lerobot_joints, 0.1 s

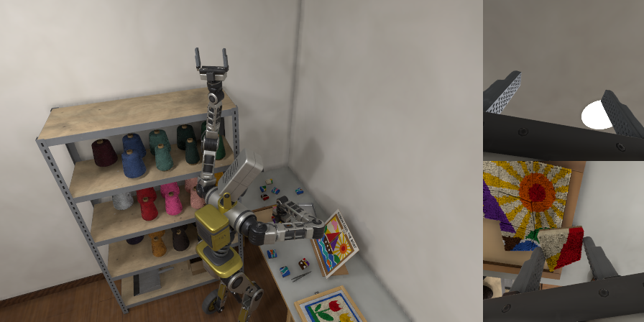R joints 84 35 -99 115 -100 81 80, 364 -99 89, -1 0 -100, 1 -100 0, 53. L joints 164 3 -51 25 122 15 71, 111 142 1155, -8 -5 100, -58 81 -1, 110. Torso joints 424. Base. Camera -607 -902 1473, 52 63 -58, 76 -65 -3
{"right_j1.pos": 83.6, "right_j2.pos": 34.7, "right_j3.pos": -98.8, "right_j4.pos": 114.8, "right_j5.pos": -99.5, "right_j6.pos": 81.2, "right_j7.pos": 80.3, "right_grip.pos": 48, "left_j1.pos": 164.4, "left_j2.pos": 2.5, "left_j3.pos": -50.7, "left_j4.pos": 24.9, "left_j5.pos": 121.5, "left_j6.pos": 14.6, "left_j7.pos": 71.0, "left_grip.pos": 100, "t1.pos": 424.0, "forward.pos": 0.0, "left.pos": 0.0, "turn_left.pos": 0.0}

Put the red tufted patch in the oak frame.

{"right_j1.pos": 83.7, "right_j2.pos": 24.1, "right_j3.pos": -97.8, "right_j4.pos": 104.0, "right_j5.pos": -98.3, "right_j6.pos": 81.5, "right_j7.pos": 87.6, "right_grip.pos": 44, "left_j1.pos": 164.7, "left_j2.pos": 2.2, "left_j3.pos": -50.7, "left_j4.pos": 24.1, "left_j5.pos": 120.1, "left_j6.pos": 14.4, "left_j7.pos": 72.6, "left_grip.pos": 100, "t1.pos": 423.3, "forward.pos": 0.0, "left.pos": 0.0, "turn_left.pos": 0.0}
